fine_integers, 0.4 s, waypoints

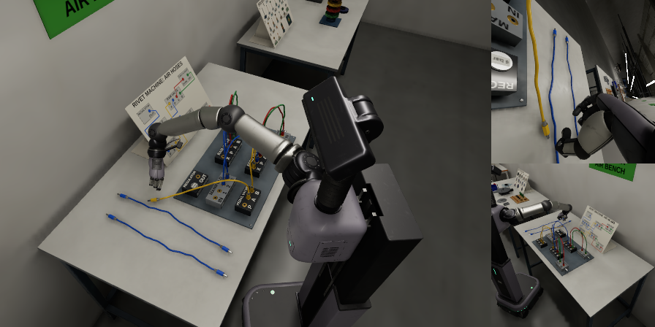R 547 -335 97, 24 0 -97, -9 100 -2, 15, tips 15 20 90, 14 59 91, 5 37 62, -9 34 55. Base. Camera 325 454 1118, -9 -65 -76, -100 9 4
54725,-33541,9688,-1372,28919,-157,1547,1454,1967,9030,1411,5893,9113,541,3656,6212,-851,3361,5522,0,0,0

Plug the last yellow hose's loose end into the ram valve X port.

55124,-33575,7288,-2895,28161,440,1648,1521,1978,9036,1413,5899,9109,542,3698,6192,-832,3399,5477,6,-4,-1
